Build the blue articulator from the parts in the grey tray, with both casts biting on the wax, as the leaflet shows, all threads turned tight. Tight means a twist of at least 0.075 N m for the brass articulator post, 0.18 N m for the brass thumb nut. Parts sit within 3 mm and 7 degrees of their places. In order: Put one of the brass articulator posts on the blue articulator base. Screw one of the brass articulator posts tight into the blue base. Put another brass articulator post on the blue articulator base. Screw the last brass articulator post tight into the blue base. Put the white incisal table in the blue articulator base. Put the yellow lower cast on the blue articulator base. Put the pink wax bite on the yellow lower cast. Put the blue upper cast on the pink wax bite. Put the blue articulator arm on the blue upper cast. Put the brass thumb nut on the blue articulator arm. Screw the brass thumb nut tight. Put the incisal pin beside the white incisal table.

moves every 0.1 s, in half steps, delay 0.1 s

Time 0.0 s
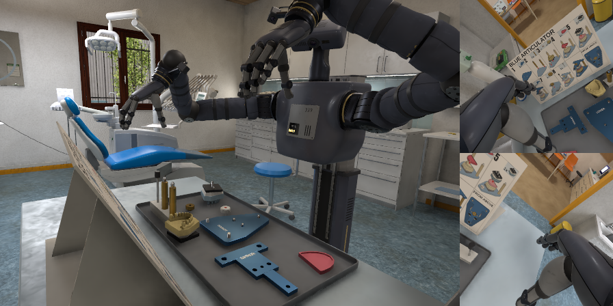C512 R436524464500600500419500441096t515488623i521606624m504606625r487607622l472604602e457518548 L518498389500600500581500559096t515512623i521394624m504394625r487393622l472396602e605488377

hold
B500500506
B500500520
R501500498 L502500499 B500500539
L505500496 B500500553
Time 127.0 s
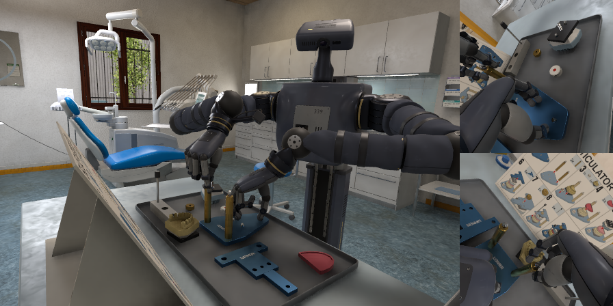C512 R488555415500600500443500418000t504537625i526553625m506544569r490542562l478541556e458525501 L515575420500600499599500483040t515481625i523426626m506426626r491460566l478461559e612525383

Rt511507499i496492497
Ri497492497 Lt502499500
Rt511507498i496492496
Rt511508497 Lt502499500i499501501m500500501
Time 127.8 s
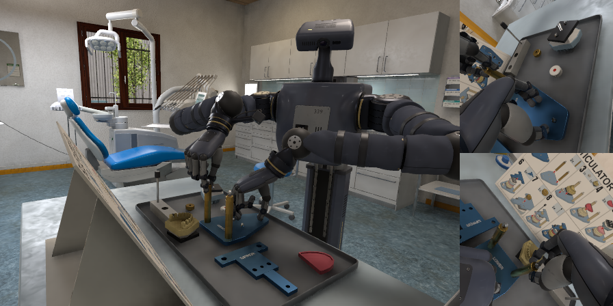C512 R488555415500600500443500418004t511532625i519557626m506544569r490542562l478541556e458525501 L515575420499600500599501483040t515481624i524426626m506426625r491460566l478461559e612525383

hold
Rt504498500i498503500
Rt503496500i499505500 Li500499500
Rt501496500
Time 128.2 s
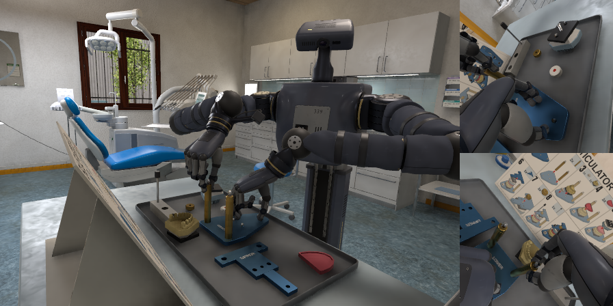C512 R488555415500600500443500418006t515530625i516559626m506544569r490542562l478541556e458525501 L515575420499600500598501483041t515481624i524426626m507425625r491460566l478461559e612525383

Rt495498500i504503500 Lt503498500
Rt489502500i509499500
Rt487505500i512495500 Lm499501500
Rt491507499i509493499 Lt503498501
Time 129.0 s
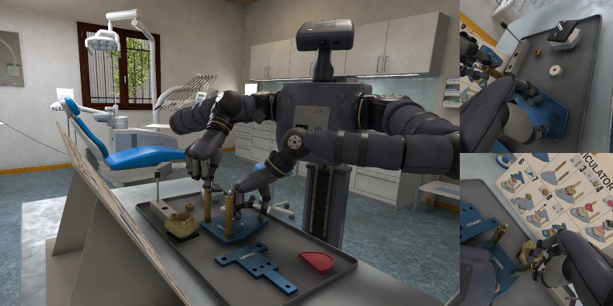C512 R488555415500600500443500418000t504536624i527553624m506544569r490542562l478541556e458525501 L515575420500600499599500483040t515481624i524425625m506426625r491460566l478461559e612525383

Rt510507499
Rt510507499i495492497
Rt511508498
Rt511509497i495491496
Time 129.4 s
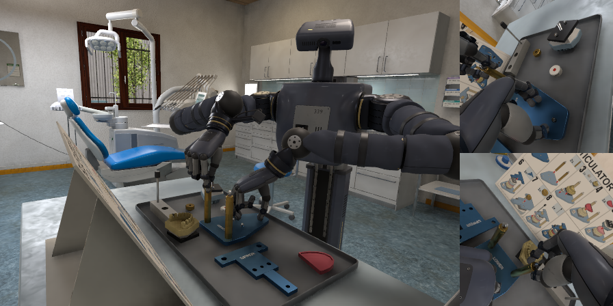C512 R488555415500600500443500418000t507534625i523555626m506544569r490542562l478541556e458525501 L515575420500600499599500483040t515480625i523425625m506426625r491460566l478461559e612525383

Rt512510496
Rt511512496i496490495
Rt510513496
Rt508514496
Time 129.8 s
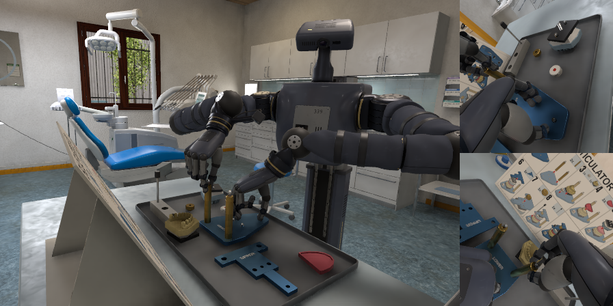C512 R488555415500600500443500418004t513532625i518557626m506544569r490542562l478541556e458525501 L515575420500600499599500483040t515481625i523426625m506426625r491460566l478461559e612525383

Rt503500499i499501500 Li501500500
Rt502496499i499504500
Rt501496500i499505500
Rt498497500i502504500
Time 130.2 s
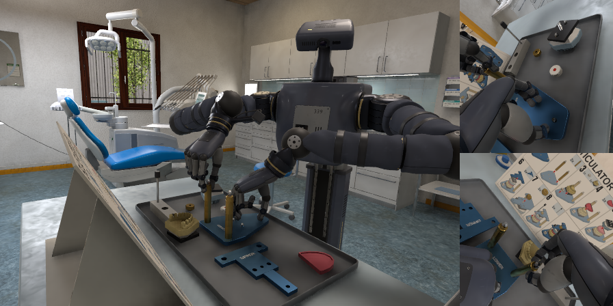C512 R488555415500600500443500418009t516529624i516561625m506544569r490542562l478541556e458525501 L515575420500600499599500483040t515481625i524426625m506426625r491460566l478461559e612525383

Rt491500500i507501500
Rt487504500i511496500 Lt502499500
Rt488507500i511494500
Rt495508500i505493500
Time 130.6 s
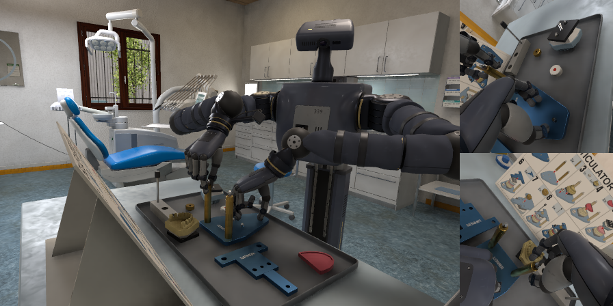C512 R488555415500600500443500418008t506529625i525561626m506544569r490542562l478541556e458525501 L515575420500600499599500483040t515481624i524426625m506426625r491460566l478461559e612525383

Rt504510499i498490498
Rt510512498i494487496 Lm501499500
Rt511508499i494490497
Rt510506499i495492497 Li499500500
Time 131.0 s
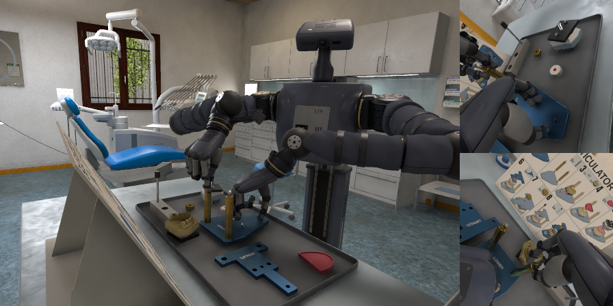C512 R488555415500600500443500418000t505538624i526553625m506544569r490542562l478541556e458525501 L515575420500600499599500483040t515481624i524426625m506426625r491460566l478461559e612525383

hold
Rt511507498i496492496
Rt512508498i496491496 Lt502498500
Rt512509497i495491495
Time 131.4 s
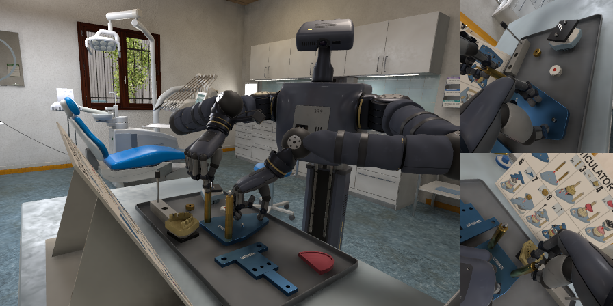C512 R488555415500600500443500418000t506535624i523555626m506544569r490542562l478541556e458525501 L515575420500600499599500483040t515481624i523426625m507425625r491460566l478461559e612525383

Rt512510497
Rt513511497i497490496
hold
Rt509498500i497502500 Li500500501m499500501
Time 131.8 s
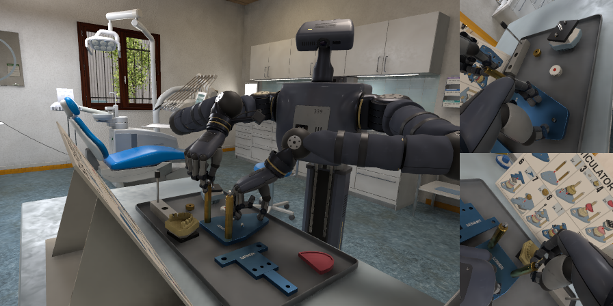C512 R488555414500600500444500417001t507534624i518557625m506544569r490542562l478541556e458525501 L515575420500600500599500483040t515481624i523426625m507426625r491460566l478461559e612525383

Rt508495500i498503500
Rt507493500i499506500
Rt503496500i501504500 Lt502497500i501499500
Rt495499500i506502500
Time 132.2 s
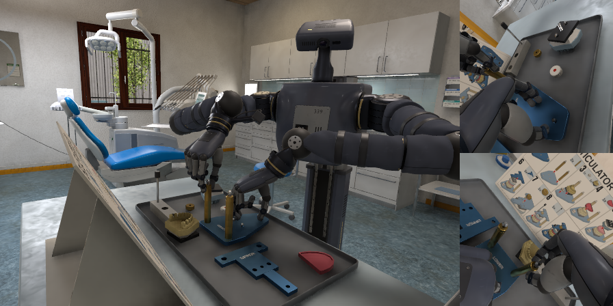C512 R488555415500600500443500417009t516529624i516561625m506544569r490542562l478541556e458525501 L515575420499600500599501483040t515481624i523426626m506426626r491460566l478461559e612525383

Rt488502500i510498500
Rt487506500i512495500
Rt492507500i507493500 Lt501497501i500499500
Rt500509500i500491499
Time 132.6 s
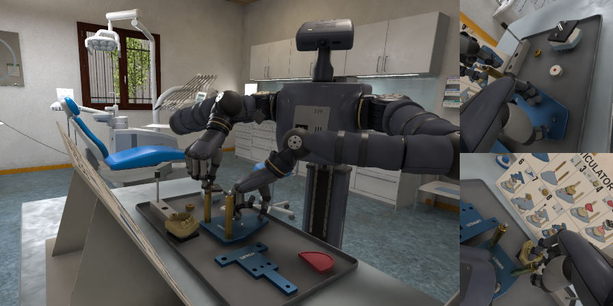C512 R488555415500600500443500418004t503532624i528558626m506544569r490542562l478541556e458525501 L515575420499600499599501483040t515481624i524426625m506426626r491460566l478461559e612525383

Rt507511499i495488497 Lm501500500
Rt510512499i494488496
Rt511507499i496492497
Ri495492497
Ri495492496 Li500501500
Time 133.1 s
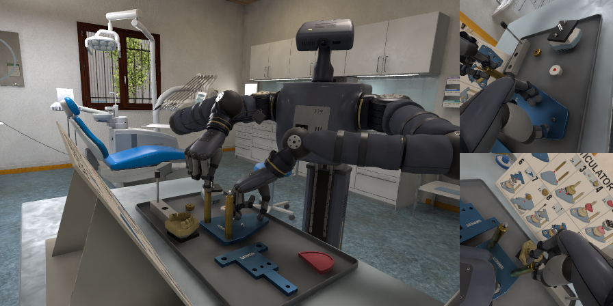C512 R488555415500600500443500418000t505536625i525554626m506544569r490542562l478541556e458525501 L515575420500600499599500483040t515480625i524425625m507426625r491460566l478461559e612525383

Rt511508498 Lt501498500
Rt513508497i496491495
Rt514509497i496491496 Lt501499500m499500500
Ri496491496
hold
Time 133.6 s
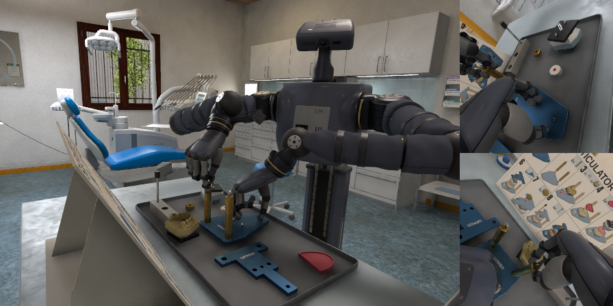C512 R488555414500600500444500417000t505535624i520555625m506544569r490542562l478541556e458525501 L515575420500600499599500483040t515480625i524426625m506426625r491460566l478461559e612525383

Ri498490496 Lt501499500
Rt512509498i499493497
Rt511501500i498500499
Rt510494500i498506500 Li499500500m500499500
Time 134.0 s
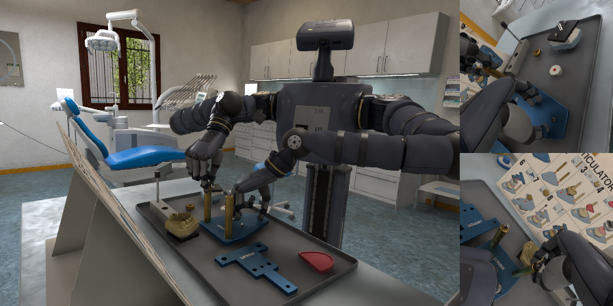C512 R488555414500600500443500417002t508533624i517557625m506544569r490542562l478541556e458525501 L515575420500600500599500483040t515481624i524426625m506426625r491460566l478461559e612525383

hold
Ri499504500
Rt501498500 Lm501499500
Rt499499500i500501500 Lm501500500
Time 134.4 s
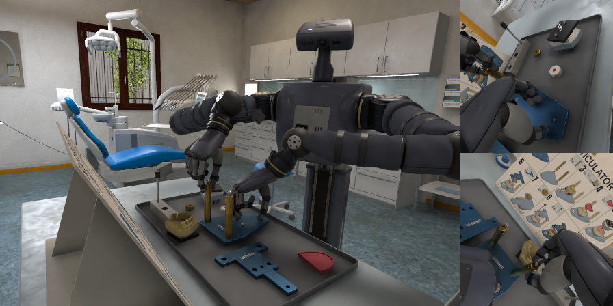C512 R488555415500600500443500418011t516527624i515562625m506544569r490542562l478541556e458525501 L515575420500600500599500483040t515481624i523426625m506425625r491460566l478461559e612525383

Rt500501500
Rt500501500i500501500m500500502r500500501
Rt499501500i499503500m500501503r500500502l500500502 Lt502498500
Rm500500502 Li500499500
Rt499504500i500497500m500500504r500499503l501498503
Ri500497500 Li501499500
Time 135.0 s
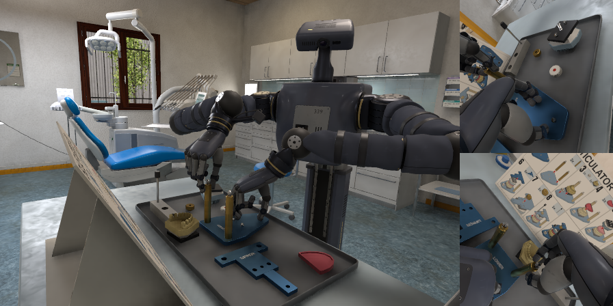C512 R488555415500600500443500418011t515528624i515565625m507544572r490541564l478541558e458525501 L515575420500600500599500483040t515481624i523426625m507425625r491460566l478461559e612525383

Ri500496500 Lm499501500
Rt500499500i500496500
Lt502499501
Ri500496500
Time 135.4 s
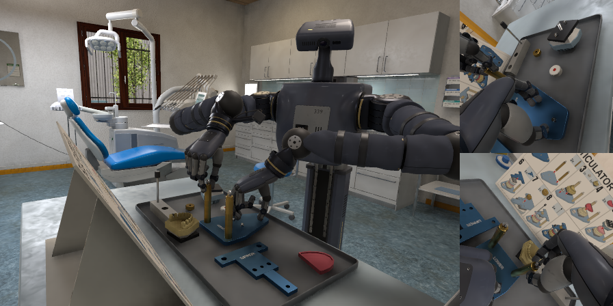C512 R488555415500600500443500418007t515530624i515561625m507544575r490540566l479539560e458525501 L515575420500600499599500483040t515481624i524426625m506426625r491460566l478461559e612525383

Rt500502500i500498500 Li500500501
Rt501515496i502487495m500500498r500500498l500501498
Rt503526491i505476489m500500497r500500497l501500497
Rt504531487i506471485m500500497
Rm500500497r500500497l501500497
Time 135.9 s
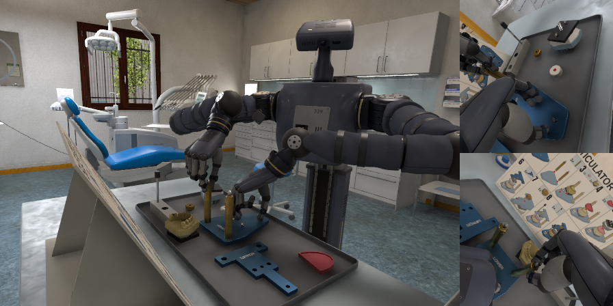C512 R488555415500600500443500418004t515531624i516557625m507544573r490540564l479539558e458525501 L515575420500600500599500483040t515481625i524426626m506426625r491460566l478461559e612525383

Rt504531487m500500497r500500497
Ri506471485m500500497l500500498
Rm500500497r500500497l500500498
Li499499500
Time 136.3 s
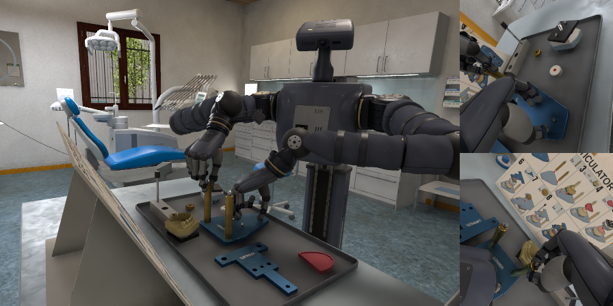C512 R488555415500600500443500418004t515532624i516557625m507544569r490540561l479539555e458525501 L515575420500600500599500483040t515481625i524426626m506426625r491460566l478461559e612525383

Rm500500497r500501497l500501498 Lt502499500
hold
Rm500500497l500501498
Rm500500497r499501499 Li500499500
hold
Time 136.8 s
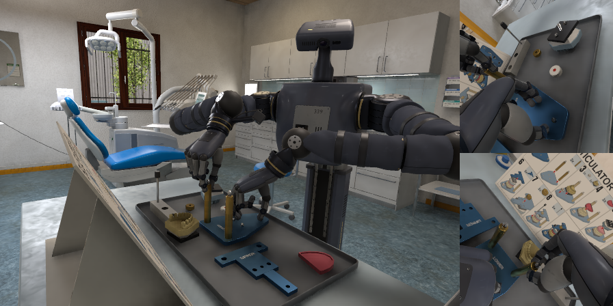C512 R488555415500600500443500418004t515532624i516557625m507544565r490541557l479541552e458525501 L515575420500600500598500483040t515481624i523426626m506426625r491460566l478461559e612525383

hold
Rm500501499r500501499l500501499
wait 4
Li500498499
hold
Li500499500
hold
Li500501501
Li500502500m501499500
hold
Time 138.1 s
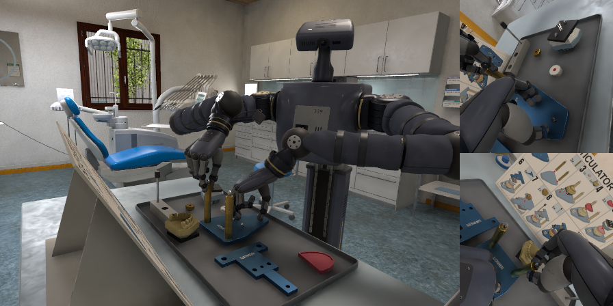C512 R488555415500600500443500418004t515532624i516557625m507545563r490542556l478542551e458525501 L515575420500600499599500483040t515481624i524425625m507425625r491460566l478461559e612525383

Li500502500
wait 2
R498502499500504500500
R498502499500506500500
R498502499500508500500
R498502499500508500500
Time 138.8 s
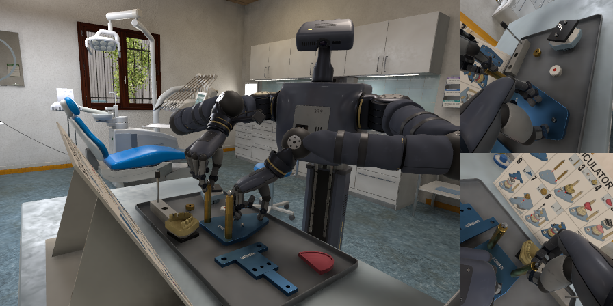C512 R488555415500600500441500419004t514532624i516557625m507545563r490542556l478542551e459525500 L515575420500600500599500483040t515481624i524425625m507425625r491460566l478461559e612525383

R498502499502508499500
R498502499502508499500
R498502499500508500500
R498502499500508500500
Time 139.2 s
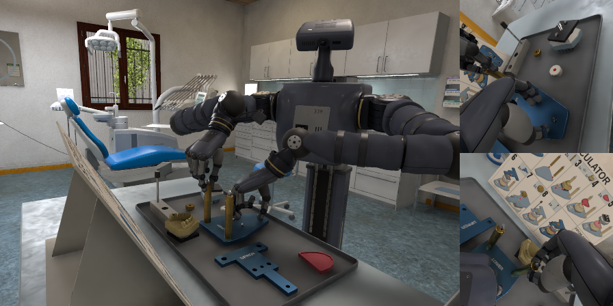C512 R488555415500600500436500423004t513532624i516557625m507545563r490542556l478542551e459525499 L515575420500600500599500483040t515481624i524425625m507425625r491460566l478461559e612525383

R498502499500508500500 Lt502499501i500502501
R498502499500508500500
R498502499500508500500
R498502499502508499500 Li500501500
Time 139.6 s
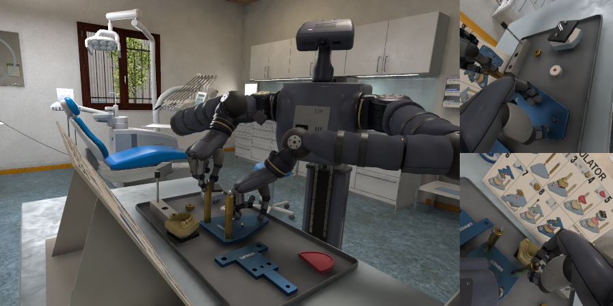C512 R488555415500600500432500427004t513532624i516557625m507545563r490542556l478542551e460525498 L515575420499600500599501483040t515481625i524426626m507425625r491460566l478461559e612525383

R498502499502508499500t508531487r500501500
R498502499500508500500
R496502499500508500500 Li500501499
hold
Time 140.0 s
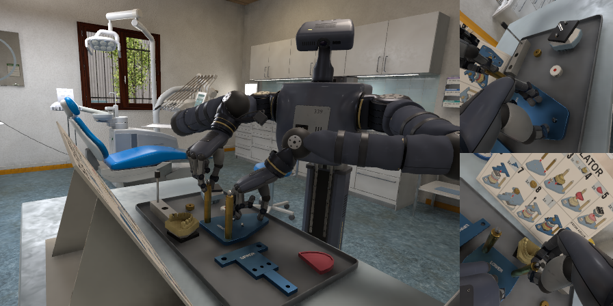C512 R488555415500600500428500431004t512532624i516557625m507545563r490543556l478542551e460525497 L515575420500600500599500483040t515481625i524426626m507425625r491460566l478461559e612525383

R498502499500504500500
Lt501499500i500499500
R498502499500502500500
hold
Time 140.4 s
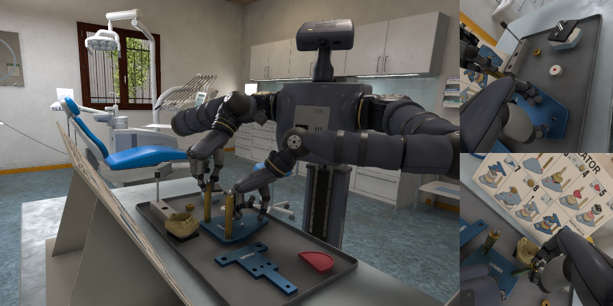C512 R488555415500600500426500433004t512532624i516557625m507545563r490543556l478542551e461526496 L515575420500600499599500483039t515480625i524427625m507425625r491460566l478461559e612525383

R498502499500504500500t510531486i505472485 Lt501500500i500499500
hold
R498502499502504499500 Li500498500
Lm499500500
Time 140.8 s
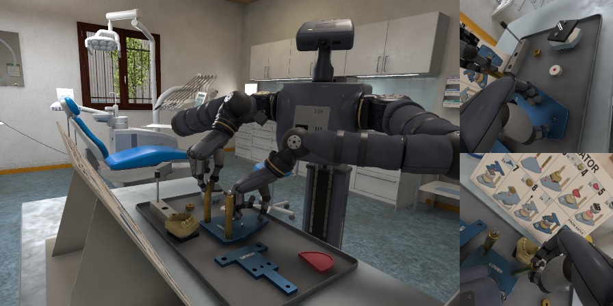C512 R488555415500600500425500434004t512533624i517557625m507545563r490543556l478542551e461526495 L515575420500600499599500483039t515480624i524427625m507425625r491460566l478461559e612525383

R498502499500502500500
R498500499500502500500 Li500498501
R498502499500504500500t511531486 Lm500501501
hold
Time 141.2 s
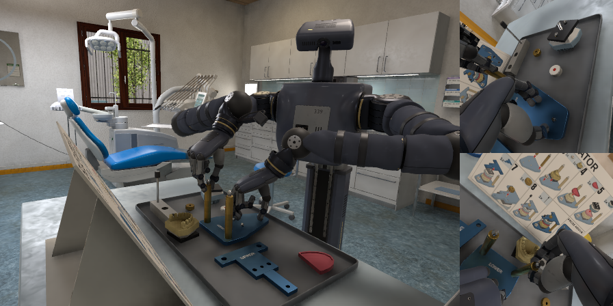C512 R488555415500600500424500435004t512533624i517557625m507545563r490543556l478542551e461526495 L515575420500600499599500483040t515481624i524426625m506425625r491460566l478461559e612525383

R498502499500504500500
R498502499500500500500 L498502499
Li500497501
Rt512531486 Li500498500
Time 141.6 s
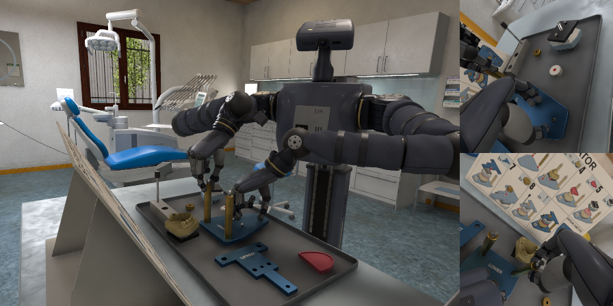C512 R488555415500600500423500436004t512532624i517557625m507545563r490543556l478542551e461526495 L515575420500600500599500483040t516480624i524426626m506426626r491460566l478461559e612525383

Lt499500500i500500499m500499500
hold
Rt508520493i502483492 Lt499501500
Rt501503499i500497499 Lm501499499
Rt500499500i500501500 Lt499501500
Rt500498500i500502500
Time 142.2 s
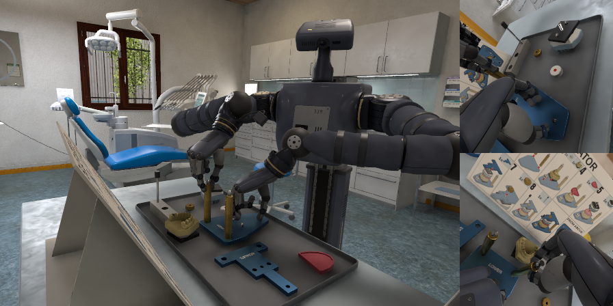C512 R488555415500600500423500436005t512531624i517557625m507545563r490543556l478542551e461526495 L515575420500600500599500483040t516480624i524425625m506426625r491460566l478461559e612525383

Rt501497500i500504500 Li500501500
Rt501495500i499507500m500499502r500499501l500499501 Lm499500501
Rt503491500i499511500m500499505r500500503
Rt502494500i498509500m500500506r500499504l500499504 Lt498501500
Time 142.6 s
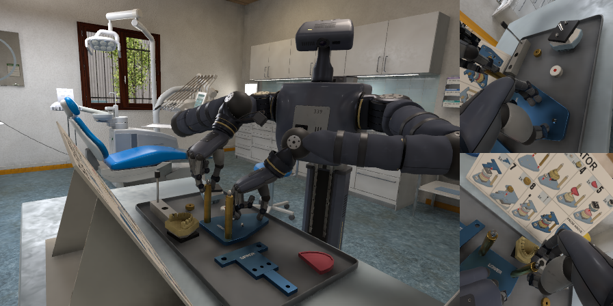C512 R488555415500600500423500436013t512526624i517563625m507545564r490543557l478541551e461526495 L515575420500600500599500483040t516480624i524426625m506425625r491460566l478461559e612525383

Rt502497500m499500506r500499503l501499504
Rt501501500m499500506r500498506l501499506
Rm500499505 Lt499501500m500501500
Rm500500502r500499505l500499504
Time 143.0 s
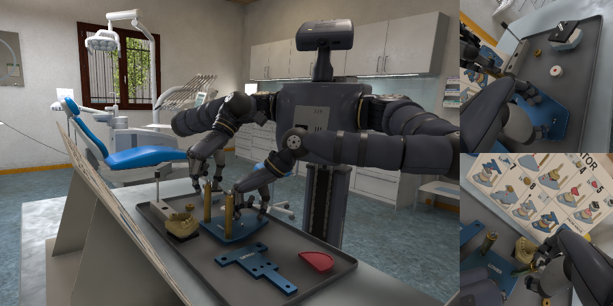C512 R488555415500600500423500436020t515522624i515571625m506544572r490541562l479539557e461526495 L515575420500600500599500483040t515481624i524426625m506425625r491460566l478461559e612525383

Rm500500502r500500502l500500502
Rm500500501 Lt499501500
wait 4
Lm501500499
hold
Lt500501500m500499500
hold
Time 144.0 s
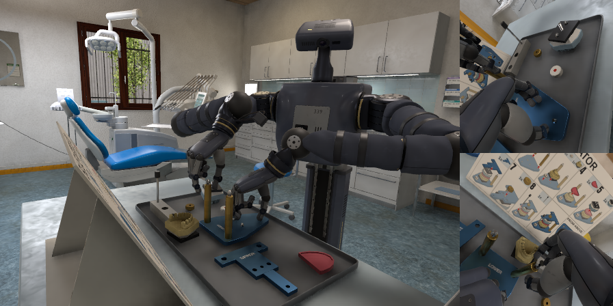C512 R488555415500600500423500436019t515523624i515571625m506544574r490541566l479539559e461526495 L515575420500600500599500483040t515481624i524426625m506425625r491460566l478461559e612525383

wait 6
R502498501 Lt500502501
hold
hold
hold
R499500498500494500500
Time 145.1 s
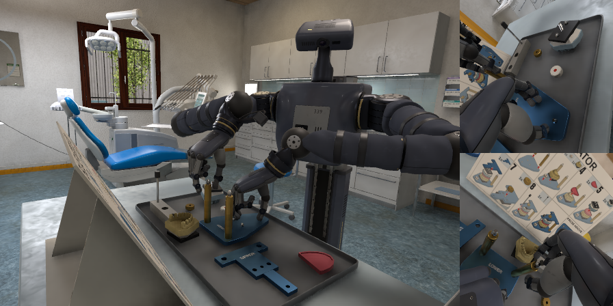C512 R488555415500600500423500436019t515523624i515571625m506544574r490541566l479539559e461526495 L515575420500600500599500483040t515481625i524426625m506425625r491460566l478461559e612525383

R500500500500490500500
R500500500500490500500
R500500500500488500500
R500500500500488500500
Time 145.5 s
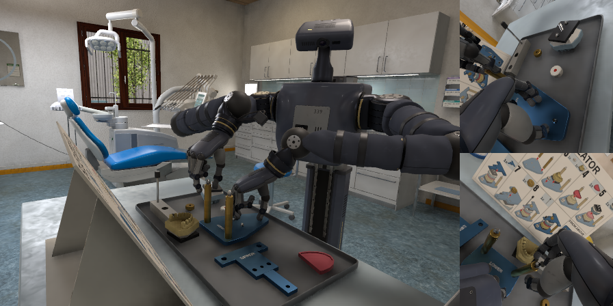C512 R488555415500600500427500432019t515523624i515571625m506544574r490541566l479539559e461526496 L515575420500600500599500483040t515481625i524426625m506425625r491460566l478461559e612525383

R500500500500488500500
R500500500500488500500
R499500498500490500500
R500500500500490500500 Lt500502499
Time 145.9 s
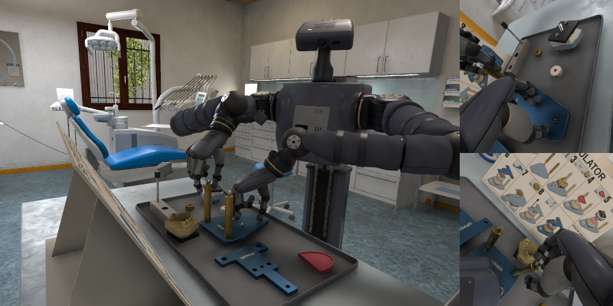C512 R488555415499600500434500425019t515523624i515571625m506544574r490541566l479539559e460526498 L515575420500600500599500483040t515481625i524426625m506425625r491460566l478461559e612525383

R500500500500488500500
R500500500499488498500
R500500500499490498500
R500500500500494500500
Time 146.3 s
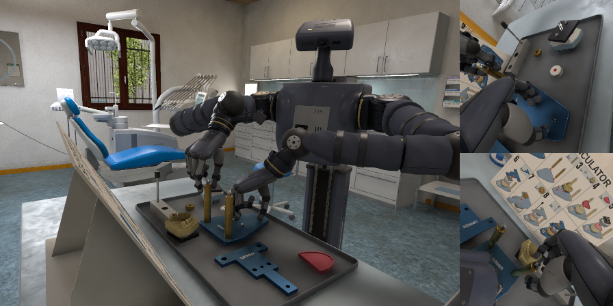C512 R488555415500600500441500419019t515523624i515571625m506544574r490541566l479539559e459526501 L515575420500600500599500483041t515482624i524426625m506425625r491460566l478461559e612525383

hold
Lt500500501
hold
Rt500498500i499501500 Lm500501501
R500496500 L500498500
R500492500i500501500 L500492500
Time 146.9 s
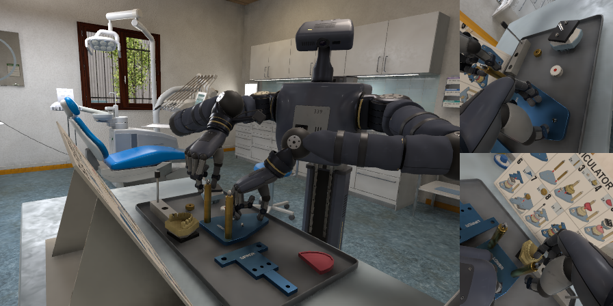C512 R488555415500600500442500418020t515523624i515571625m506544574r490541566l479539559e459526501 L515575420500600500599500483041t515481624i524426625m506425625r491460566l478461559e612525383

R502482501500498500500 L504484499t500499500
R504472505500496500500 L508474498
R506458513500492500500 L520464492500496500500m500499499
R509448524500488500500t501497500i500504500 L533456486500492500500
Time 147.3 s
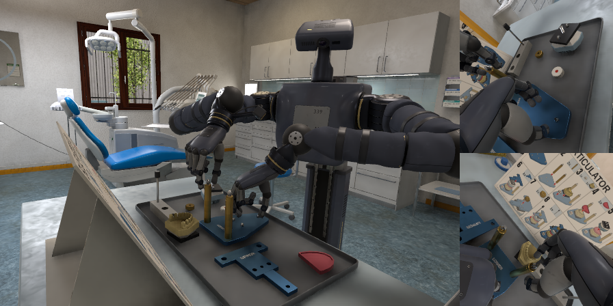C512 R488551415500600500443500418022t515521624i515572625m506544574r490541566l479539559e458524500 L516572420500600500599500483040t515481625i524426625m506426626r491460566l478461559e613524382

R518448540500478500500e483470528 L552452478500488500500
R525456555500470500500e482476539 L567450472500484500500
R529480562502468499500 L576448469499482498500
R528510558502468499500 L580446468499482498500
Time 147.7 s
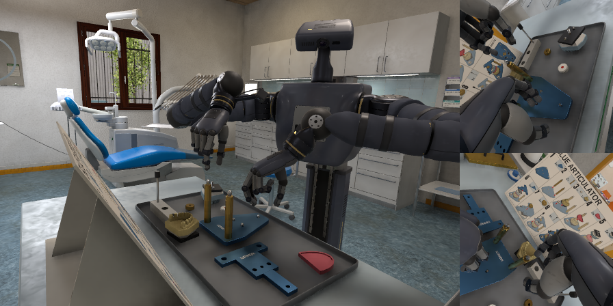C512 R492541423500600500457500410026t515519624i515575625m506544574r490541566l479539559e455519506 L526562415499600500600501492040t515481625i524426625m506425625r491460566l478461559e624518381

R521544550502470499500 L579446466500480500500
R517568541499474498500 L579448464502480499500
R514586531499478498500 L579448466501482498500e589468525
R512592526500480500500 L579448466499482498500
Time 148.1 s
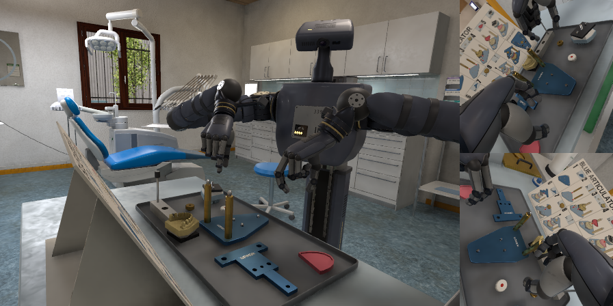C512 R497548434500600500478500402026t515518624i515576625m506544574r490541566l479539559e453525518 L544550408499600500600501507040t515481625i524426625m506425625r491460566l478461559e644513385

R508584520500484500500 L581448465499482498500
R507570517500488500500 L581448465502482499500
R505550511500492500500 L579446466502480499500
R504532507500494500500 L578448466499482498500
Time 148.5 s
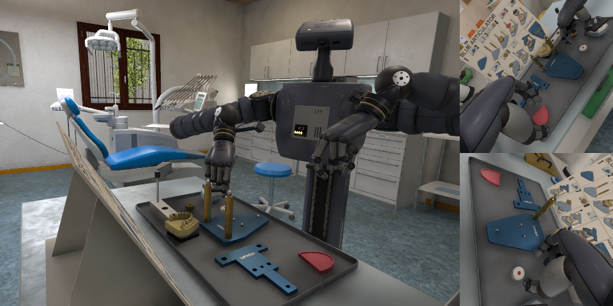C512 R499566439500600500490500400027t515518624i515576625m506544574r490541566l479539559e453533527 L561539400499600500598501521040t515481625i524426625m506425625r491460566l478461559e663508393

R501514504 L568454469499484498500
R501504502 L557462474499486498500
L540474482500490500500
L526484488500494500500
